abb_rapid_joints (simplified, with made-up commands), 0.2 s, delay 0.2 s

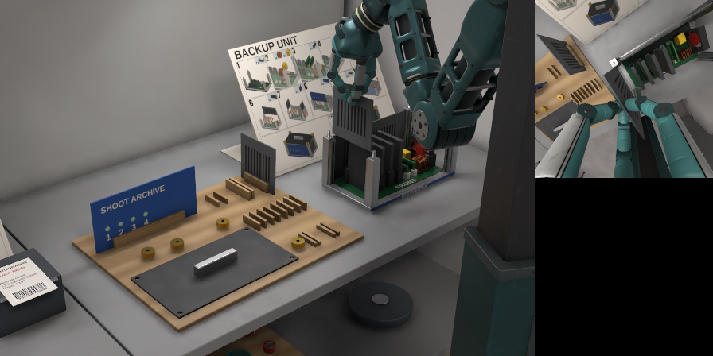R joints -8 23 120 33 -107 149, 481 116 234, 7 4 -100, -53 -84 -7, 0, tips 0 -6 151, 9 5 150, -5 3 152. Torso joints 737. Base. Camera -926 557 816, 87 -17 -46, -19 -98 -1
MoveAbsJ [-7.6,23.0,119.9,32.8,-107.1,149.4], v10, fine, tool0;
g_MoveTo 0.0;
Set_thumb [0.0,-6.3,150.9];
Set_index [9.3,5.4,150.2];
Set_middle [-5.3,3.1,151.6];
Set_torso [737.1];
Set_base [0.0,0.0,0.0];

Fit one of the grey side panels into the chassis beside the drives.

MoveAbsJ [-8.6,26.5,113.8,31.7,-109.2,150.4], v150, fine, tool0;
g_MoveTo 15.1;
Set_thumb [0.0,12.0,139.6];
Set_index [-12.0,-6.8,135.0];
Set_middle [18.9,-11.0,132.4];
